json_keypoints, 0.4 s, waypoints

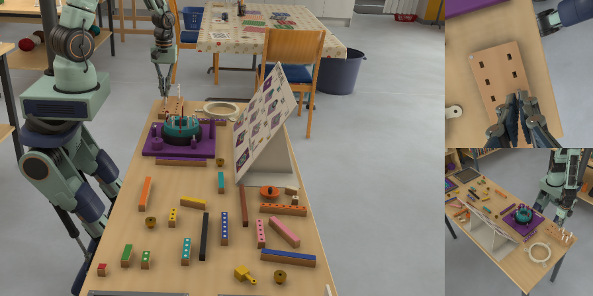R 290 256 87, 0 0 -100, -100 1 0, 4. Base. Camera 488 -1375 686, 2 89 -46, 100 0 4
{"arm": {"points": [290.2, 256.2, 207.3, 302.4, 255.9, 87.3, 278.2, 256.1, 87.3]}, "base": [0.0, 0.0, 0.000]}

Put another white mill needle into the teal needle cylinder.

{"arm": {"points": [291.7, 253.5, 233.7, 301.8, 253.5, 113.8, 281.8, 253.0, 113.7]}, "base": [0.0, -0.2, 0.000]}
